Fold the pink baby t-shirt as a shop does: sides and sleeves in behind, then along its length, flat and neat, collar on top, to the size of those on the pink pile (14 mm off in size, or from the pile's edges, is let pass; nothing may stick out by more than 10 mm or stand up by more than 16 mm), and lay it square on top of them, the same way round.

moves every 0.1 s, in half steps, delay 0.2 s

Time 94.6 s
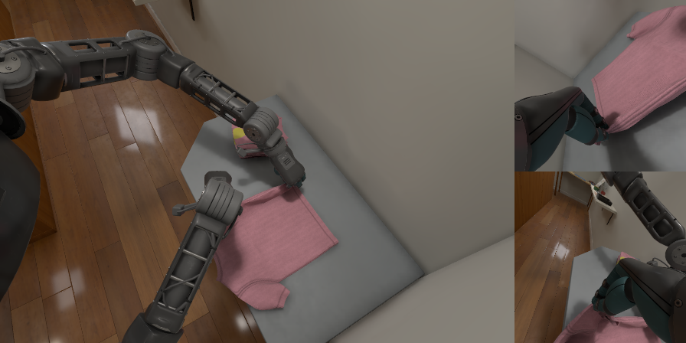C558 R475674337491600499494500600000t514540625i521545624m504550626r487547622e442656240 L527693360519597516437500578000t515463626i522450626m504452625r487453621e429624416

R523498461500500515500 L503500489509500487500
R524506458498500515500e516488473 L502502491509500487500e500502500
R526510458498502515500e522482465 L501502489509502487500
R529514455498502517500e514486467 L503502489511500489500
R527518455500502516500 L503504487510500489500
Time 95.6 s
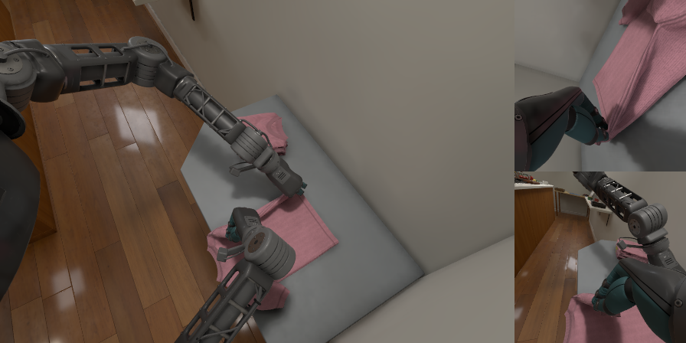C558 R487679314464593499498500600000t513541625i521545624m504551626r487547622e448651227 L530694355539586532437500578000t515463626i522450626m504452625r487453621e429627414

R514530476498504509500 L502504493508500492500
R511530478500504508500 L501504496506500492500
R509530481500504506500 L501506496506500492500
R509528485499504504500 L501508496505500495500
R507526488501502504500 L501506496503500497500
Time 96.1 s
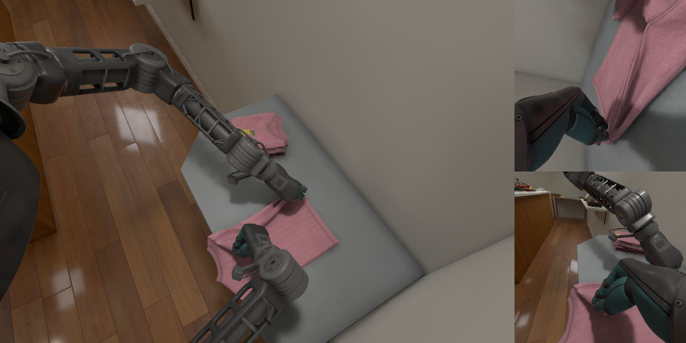C558 R491686308457590500501500600000t513541625i521545624m504551626r487547622e448652225 L531694354546581537437500577000t515463626i522450626m504452625r487453621e428631412

R506524490501502504500 L501504498503500497500
R504520493501504502500 L502504499503500497500
R503516495 L501504498503500497500
R503514497501502502500 L500502500501500498500
R501510498 L500502500
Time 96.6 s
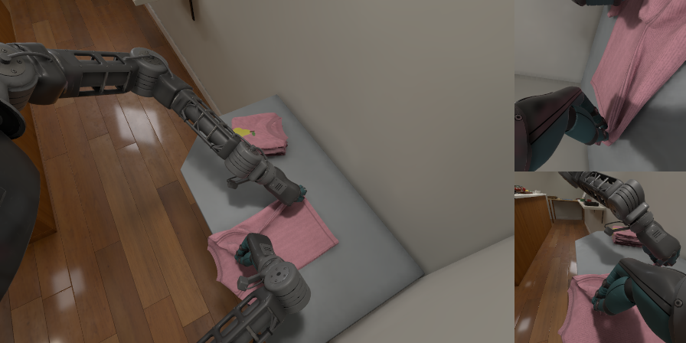C558 R493693305454589502504500600000t513541625i521545624m504551626r487547622e447652225 L531696353548578540437500577000t515463626i522450626m504452625r487453621e428633411

R500506500
R499504498
hold
hold
hold
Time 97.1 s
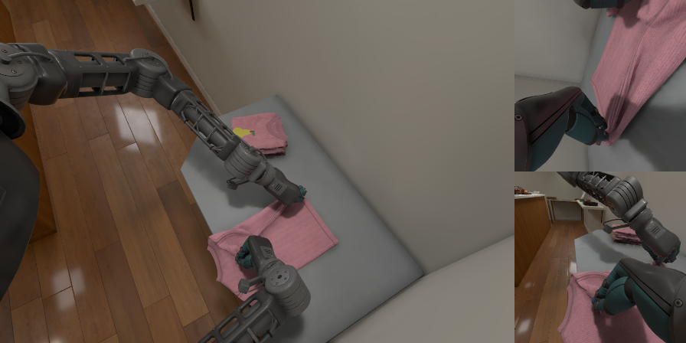C558 R493695305453588503505500600000t513541625i521545624m504551626r487547622e447653225 L531696353549578540437500577000t515463626i522450626m504452625r487453621e428634410

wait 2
Re494506508
Re484516525
R499500502e477522537 L500500500
R499500502e474522544
Re475518546
Re476514548
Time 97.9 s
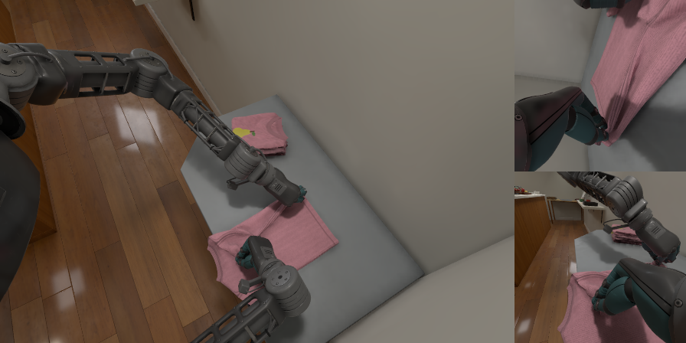C558 R493695305453588503505500600000t513541625i521545624m504551626r487547622e444656229 L531696353549578540437500577000t515463626i522450626m504452625r487453621e428634410

Re479512545
hold
hold
hold
hold
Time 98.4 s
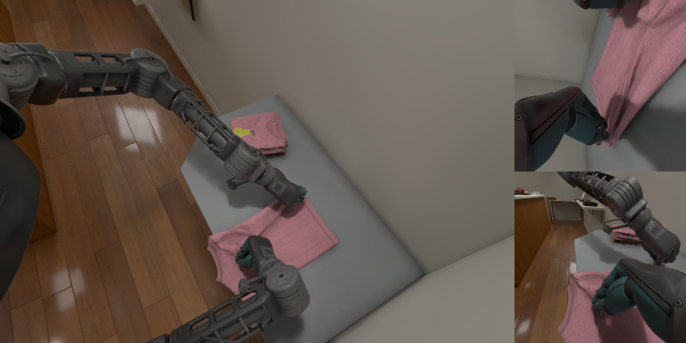C558 R493695305453588503505500600000t513541625i521545624m504551626r487547622e438659240 L531696353549578540437500577000t515463626i522450626m504452625r487453621e428634410

hold
Rt505532485i498486493 Lt504466484i497519491r500499500
Rt504519491i499496497m500496496r500506500 L502500499499500502500t502478491i498509496m500500498r499493501
Rt502499498i501510501m500508498r500512500 L503498497495500505500t500499497i499493499m500489500r499484501
Rt501487500i501516502m500509498r500515501 L505496495492500510500t500511499i499485500m500485500r499482500
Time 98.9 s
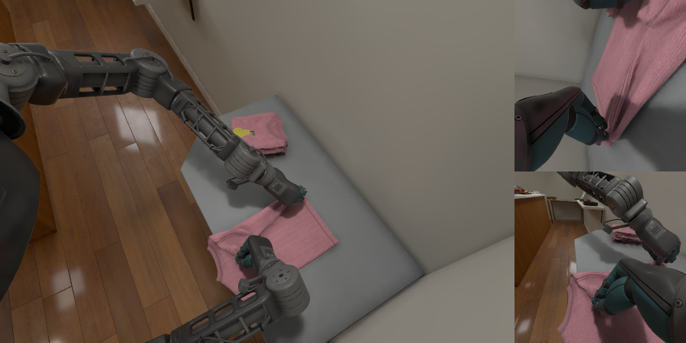C558 R493695305453588502505500600000t513541625i521545624m504551626r487547622e438659240 L531696353549578540437500577000t515463626i522449626m504452625r487453621e428634410

R501500498500502500500t502485501i501515501m501513500r501509500 L507496494489500513500t500514500i500484500m500487500r501486500
R503498495499506498500t501488501i499511500m500510501r500508500e497502488 L507496494486500516500t500513501i500488500m500489501
R504496493499512496500t500496500m500505501r500505499e494506477 L507498496483500521500t500505500i500496499m500494500
R506494490498516494500 L507496496481500522500t500501500m500497501
R507492488498520494500e486512462 L507496496481498522500t500499500i500501500
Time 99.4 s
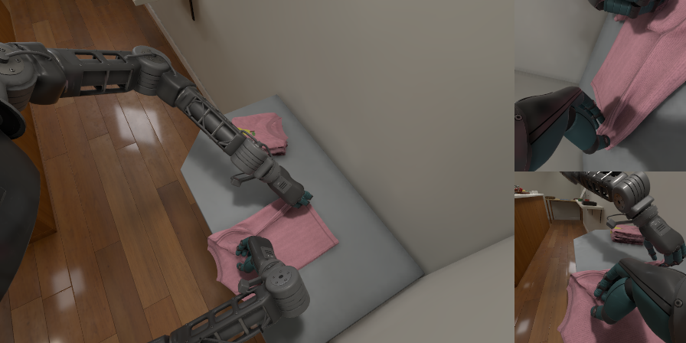C558 R493695304453588503506500600018t515530624i522562626m504563625r488562622e438659239 L532696351542584535437500578022t515472624i521434626m504437624r487433622e431631410

R507490486500526492500e485510452 L505498497481498522500
R507490486497528490500e482510449 L505498497483498521500
R507488488497528490500e485506452 L506498498484496519500
R506490492498526492500e490504453 L504500501488496516500
R505490495498522492500e493500458 L502500501490498511500
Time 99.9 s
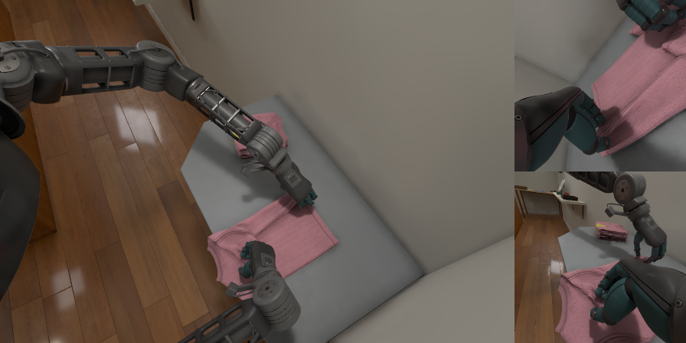C558 R495692301461592510527500596023t515528624i521565625m504566625r487566621e434662228 L533695350523596519436500577026t515474624i521432625m504432626r488432622e436626409

R503492497498516494500e493500473 L502502499494498508500
R501496498499510496500 L500502500495498505500
L501500502
hold
hold
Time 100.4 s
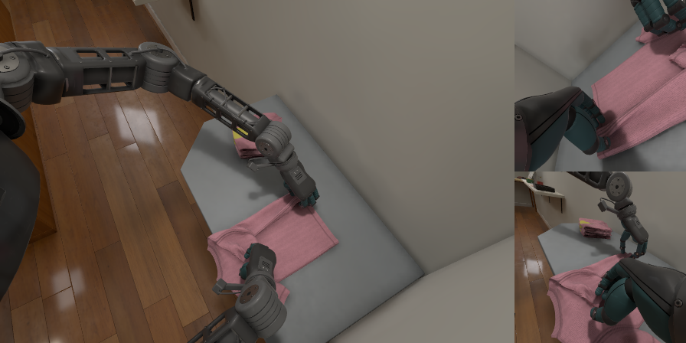C558 R497690300469594515543500590023t515528624i521565625m504566625r487566621e432662220 L533696349513599511434500575026t515474624i521433625m504432626r488432622e438626407

R500498500
Rt500499500i500501500m500501500r500501500 Lm500501500r500502499
R501498502500502500500 Lt500494499i500503499m500502499
R500498500499504498500 L499502498499500502500t500498500i500502500m500502500
R500496500497508497500 L501502498497500503500t500494498i500503499m500502499
R499496498497510495500 L503502497497500503500t500501500i500500501m500501500
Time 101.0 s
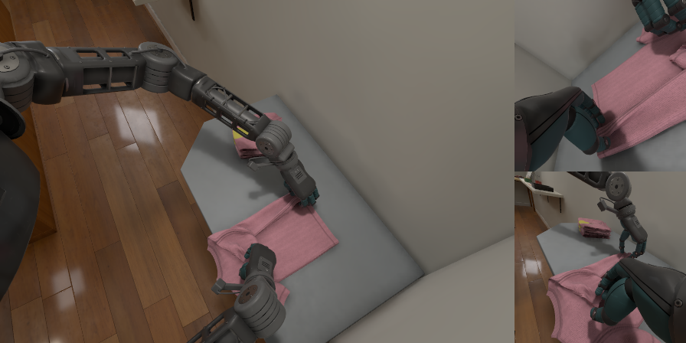C558 R497690300469594515544500590024t515527624i521566625m504566625r487567621e431663220 L533696350512599511434500575024t515473624i521433625m504433625r488434621e437626407

R502492499497514495500 L505504495495500505500
R501490498494518493500 L504504493494500508500t500503501
R501488498494522491500 L506504490494502508500
R501488496493524489500 L508504492493500506500
R503488495493526489500 L509502487493500506500
